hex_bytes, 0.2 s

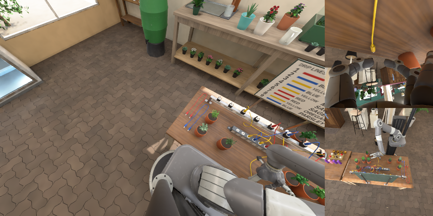R 599 799 -99, 8 81 -58, 98 -16 -10, 24, tips 0 -25 158, 30 124 157, 0 23 161, -30 124 157. Base. Head 35 61. Camera 858, 0 87 49, 100 0 0

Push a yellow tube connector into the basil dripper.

8667E68A97F47EF7ECD70800800800800800800800800800800800800800800800800800
